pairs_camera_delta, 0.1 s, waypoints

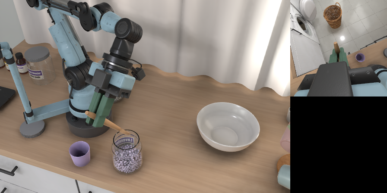R -113 54 683, -36 93 10, -83 -37 43, 10. Camera 769, 0 -75 -66

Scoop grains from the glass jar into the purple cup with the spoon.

position x=+4 y=+1 z=+21 rotation rx=-6.0 ry=-0.9 rz=+3.2 grip=-10
